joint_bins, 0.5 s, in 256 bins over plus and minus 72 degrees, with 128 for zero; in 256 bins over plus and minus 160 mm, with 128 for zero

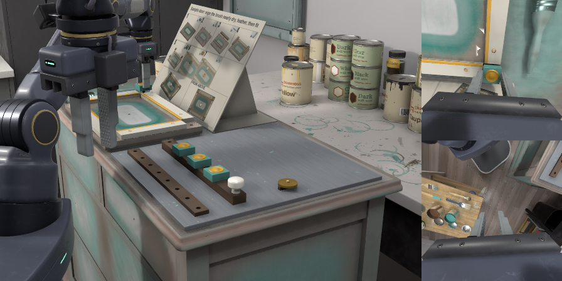R joints -12 2 13 91 -19 96 55, 353 -183 237, 0 0 -100, 50 86 -1, 26. L joints 68 35 -26 43 14 85 -51, 153 776 61, 0 0 -100, -58 81 0, 37. Torso joints 572. Base. Camera 587 -814 480, -14 93 -35, 99 14 -1

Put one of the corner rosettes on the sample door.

128 128 128 128 128 128 128 61 128 129 128 130 128 125 128 63 128 128 128 128
